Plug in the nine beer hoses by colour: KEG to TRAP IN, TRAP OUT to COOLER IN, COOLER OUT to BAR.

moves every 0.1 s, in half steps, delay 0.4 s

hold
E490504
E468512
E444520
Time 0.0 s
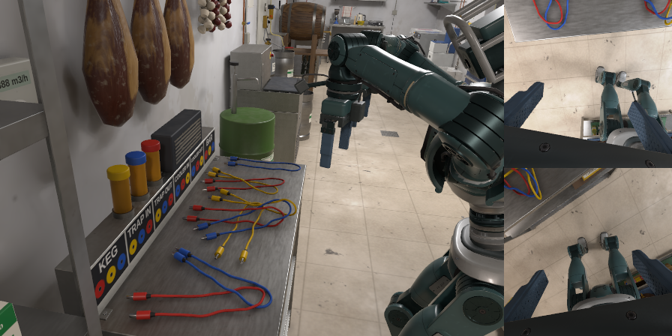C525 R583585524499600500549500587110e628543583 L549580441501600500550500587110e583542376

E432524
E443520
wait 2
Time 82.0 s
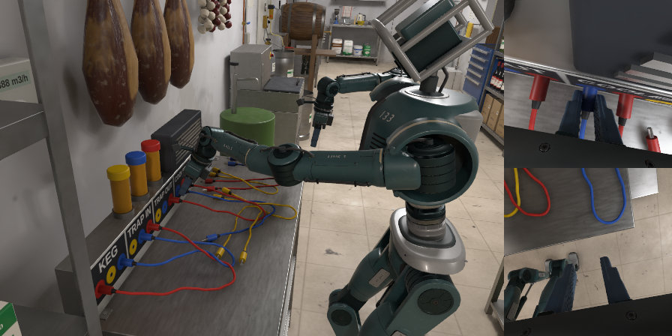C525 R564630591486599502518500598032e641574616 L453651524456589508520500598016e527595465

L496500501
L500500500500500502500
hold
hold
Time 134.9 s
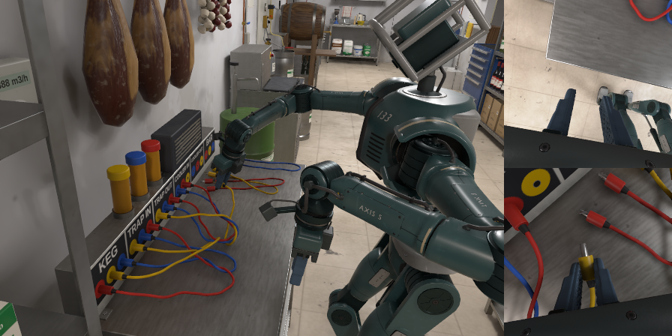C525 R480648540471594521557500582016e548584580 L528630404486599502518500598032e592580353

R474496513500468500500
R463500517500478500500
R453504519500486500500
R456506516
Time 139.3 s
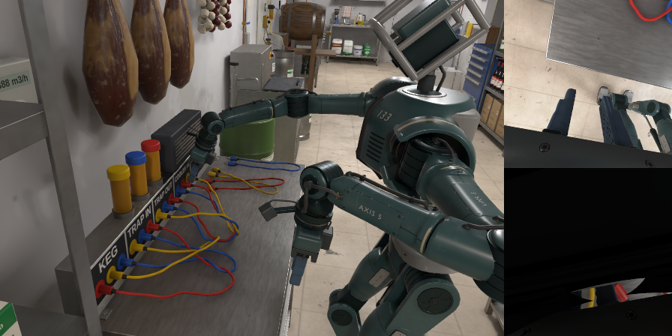C525 R456648548466594507519500598017e544586572 L528630404486599502518500598032e592580353

hold
R502490500
R508474499
R520456498
R534442496e513462536
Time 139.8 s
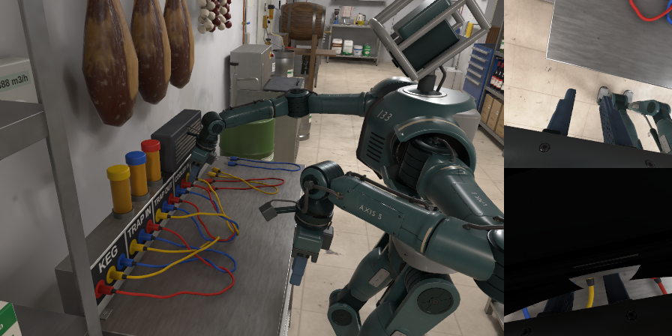C525 R456648548466594507519500598032e544586572 L528630404486599502518500598032e592580353

R544444508
R549460535500502502500
R541480566
R522498587500502502500
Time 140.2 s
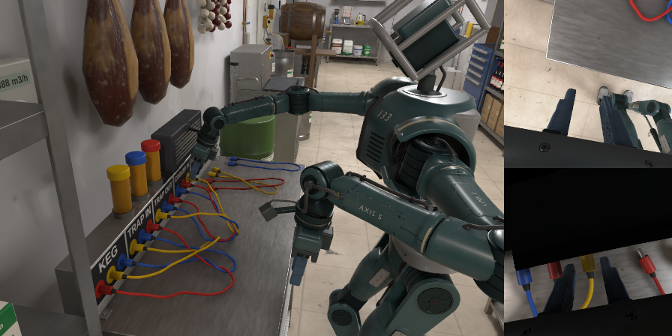C525 R460641548466594507519500598032e546581577 L528630404486599502518500598032e592580353

R508512594501502504500
R504520595501502504500e536508542
R502530587501502504500e528510531
R500542575501500504500e527518525
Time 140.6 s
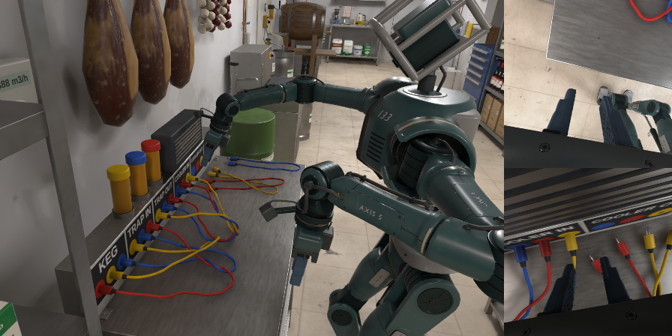C525 R469634557464593507520500598032e555578591 L528630404486599502518500598032e592580353

R500552555501500504500e519524517
R500552531
R500536512
R500516502
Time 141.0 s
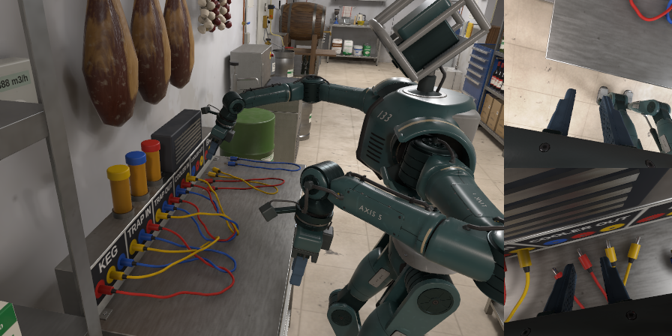C525 R469639577461592508521500598032e561581598 L528630404486599502518500598032e592581353

R500502500
hold
hold
R500516498500498502500
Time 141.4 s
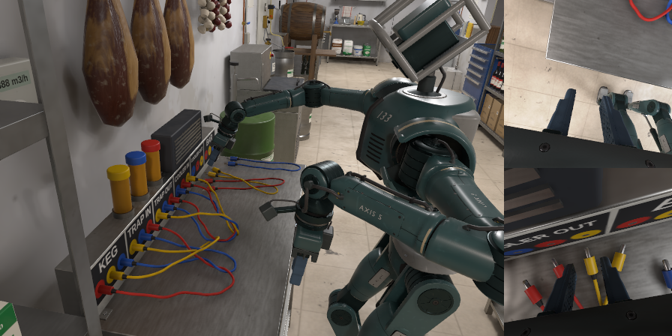C525 R470648583460591509521500598032e562585599 L528630404486599502518500598032e592581353

R500530498501496504500
R502540500501496506500
R502540500501498506500
R502538500501498504500
R500530500
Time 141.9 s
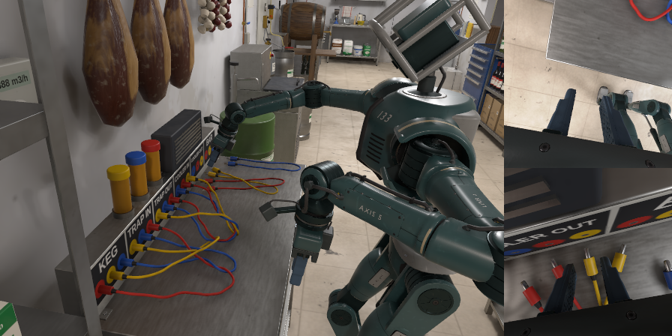C525 R470649583460591509520500598032e562586599 L528630404486599502518500598032e592581353

R500522500
R500516500500500502500
hold
R500506500500500500468
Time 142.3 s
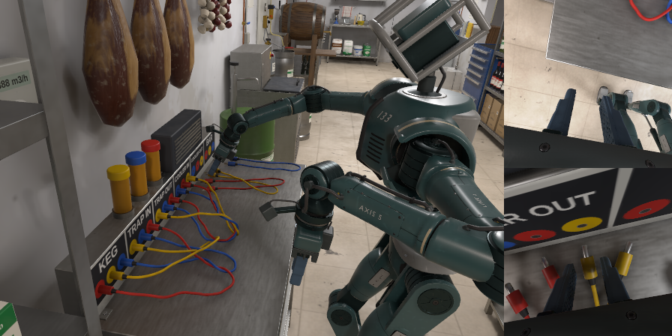C525 R470658583456590508518500598032e563590599 L528630404486599502518500598032e592581353

hold
hold
hold
hold
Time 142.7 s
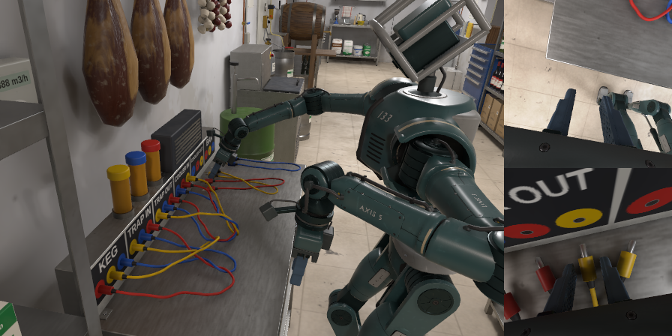C525 R470661583455589508518500598032e564592599 L528630404486599502518500598032e592581353

hold
hold
hold
R507492497
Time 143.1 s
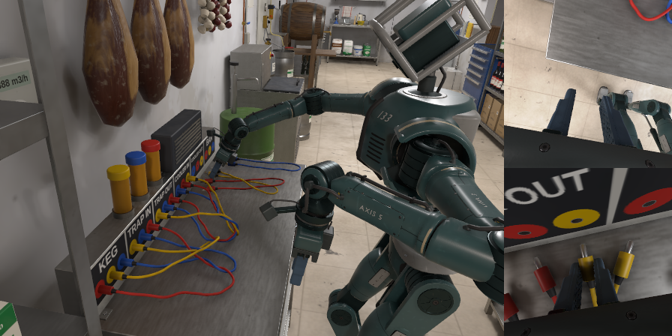C525 R470661583455589509518499598016e564591599 L528630404486599502518500598032e592581353

R515476495498500498500e508480513
R520452498497500494500
R523442502498500488500
R513448506499500484500
R501462508497500482500
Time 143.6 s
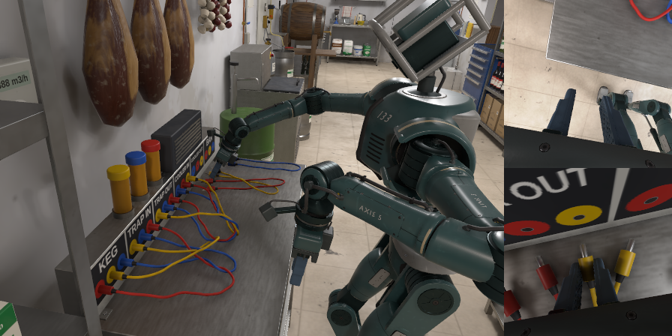C525 R471659583456589508518500598016e565590600 L528630404486599502518500598032e592581353

R485480507498500488500
R476498504
R484504503
R494502501
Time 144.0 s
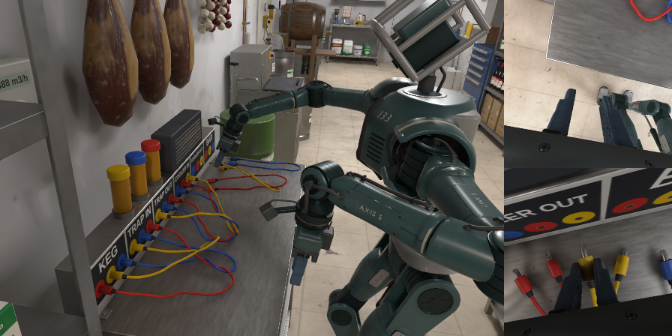C525 R474648584465593506518500598016e564584601 L528630404486599502518500598032e592581353

hold
R500500500
hold
hold
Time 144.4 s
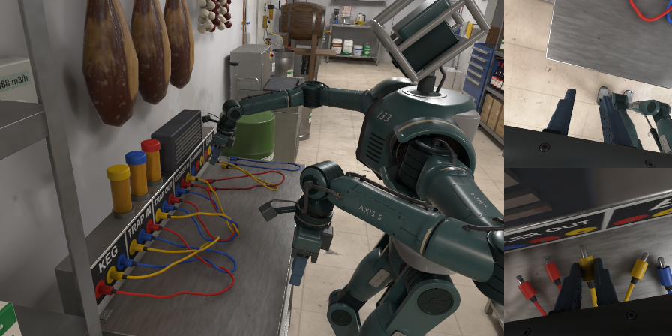C525 R471648584467594506518500598016e561585598 L528630404486599502518500598032e592581353

R493502503
R485504505
R482502503
R486500503500500502500
R490500502
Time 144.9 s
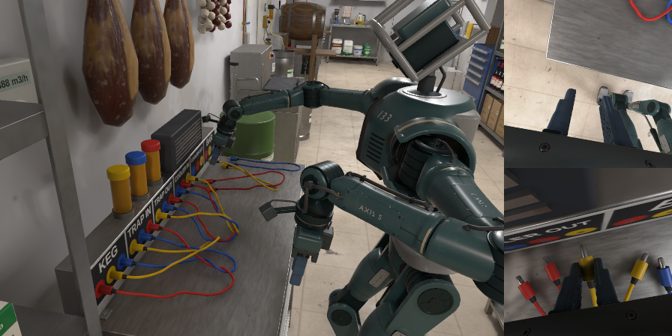C525 R471648584467594506518500598016e561585598 L528630404486599502518500598032e592581353

R490500500
R490500500
R490500502
hold
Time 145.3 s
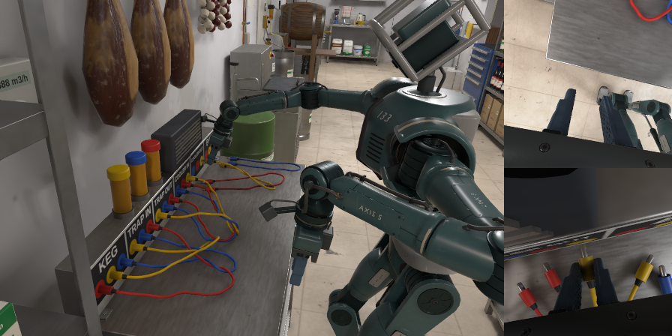C525 R468648585466594506518500598016e559586595 L528630404486599502518500598032e592581353

hold
hold
R488500502
R480502504
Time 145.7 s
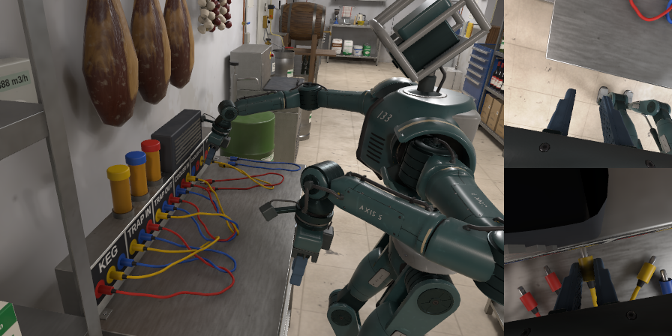C525 R466648585467594506518500598016e558586594 L528630404486599502518500598032e592581353

R476502504501500504500
R476504504
R472504505501500506500
R469504506
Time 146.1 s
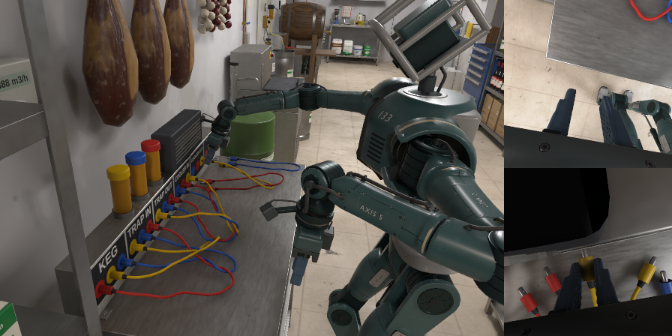C525 R466648586467594506518500598016e557586593 L528630404486599502518500598032e592581353

R467504506
R469504506
hold
R472504505
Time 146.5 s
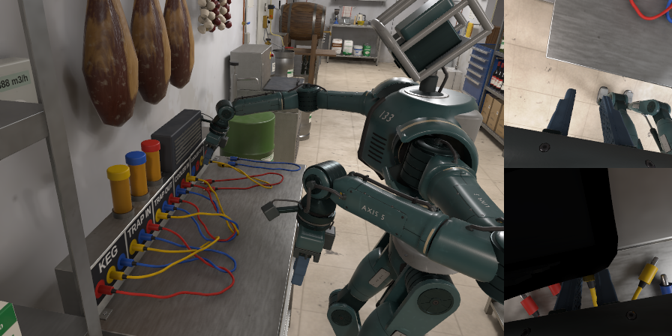C525 R464648586467594507518500598016e556587591 L529630404485599502518500598032e592581353

R482504503499500506500
R490502502499500504500
R496502501
R500500500500500502500
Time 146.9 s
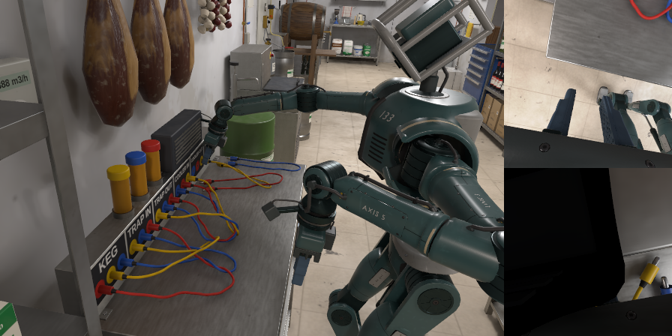C525 R464648586467594507518500598016e554587589 L529630404485599502518500598032e592581353

R500500498500500500500
R500500498
hold
hold
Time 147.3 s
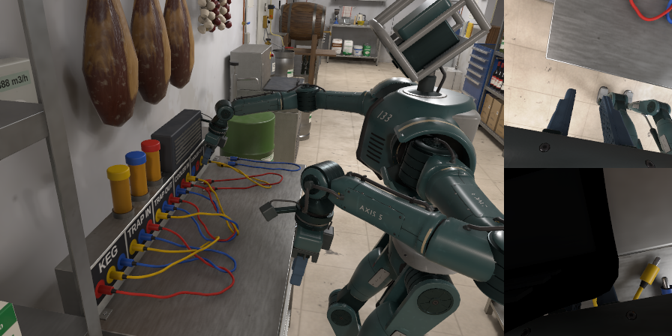C525 R463648586466594506518500598016e556587591 L528630404486599502518500598032e592581353

R502500500500500500516
hold
hold
hold
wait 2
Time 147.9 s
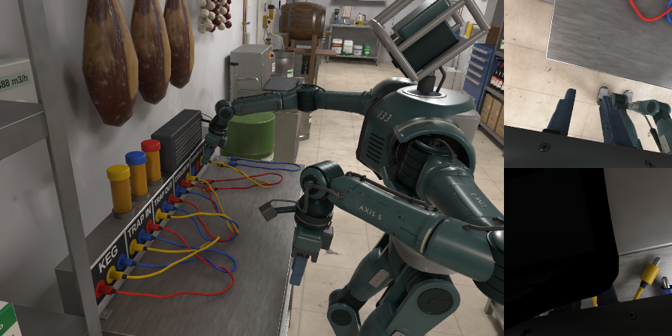C525 R464649586466594506518500598022e556587592 L528630404486599502518500598032e592581353

R502490500e503488504
R508472499e506478511
R520452496
R537440493
R544444498498506498500
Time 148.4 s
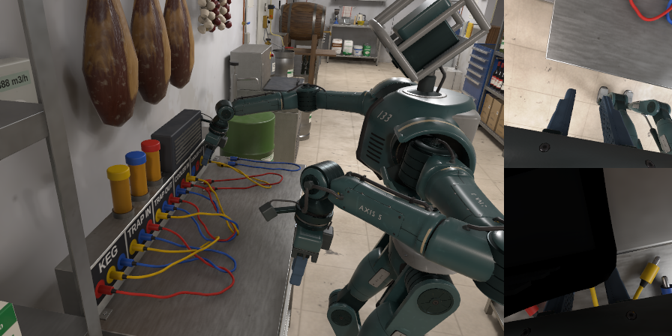C525 R464648586466594506518500598032e556587592 L528630404486599502518500598032e592581353

R542462508493518497500
R532480518491528496500
R521492523489532496500
R511498524487532498500
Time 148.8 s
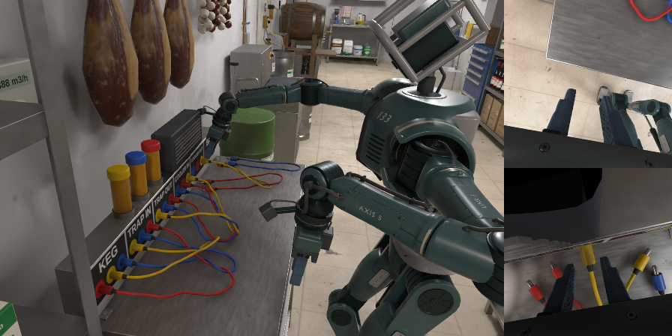C525 R468639585466594506519500598032e560581597 L528630404486599502518500598032e592581353

R507502527487532498500
R503504528487532498500
R501506528488534500500e503500504
R501508526488534500500e505498503
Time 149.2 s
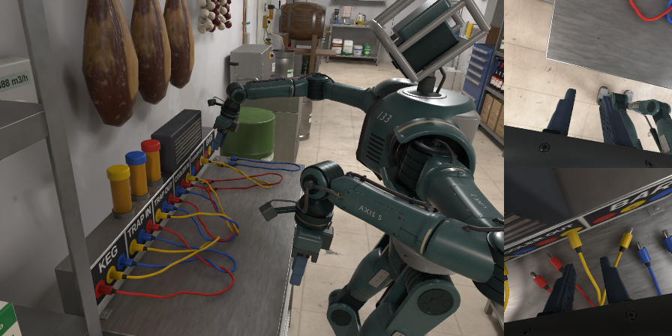C525 R475634588469595506536506593032e565579602 L528630404486599502518500598032e592581353

R501508528488532502500
R501512528488532502500
R499516529489532504500
R499524527489532504500
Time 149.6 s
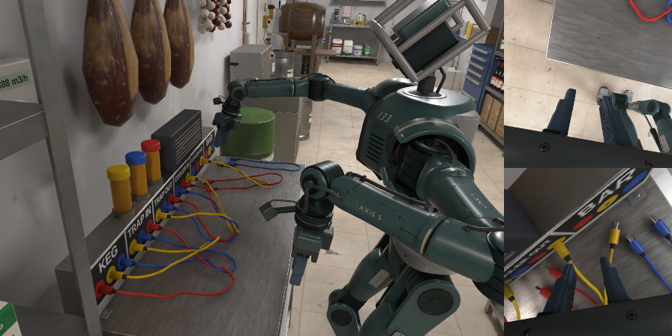C525 R476634595471596504561515578032e567579603 L528630404486599502518500598032e592580353

R501534526491530504500
R500540520493524503500
R501546514494516503500
R499536506498508502500
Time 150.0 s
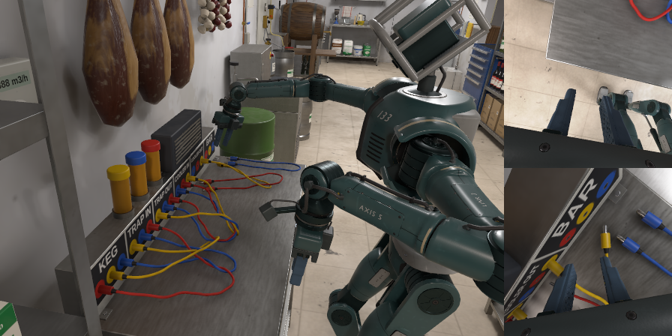C525 R477637600470595503575522562032e568581604 L528630404486599502518500598032e592580353

R500518502
R500504500500500500500
hold
hold
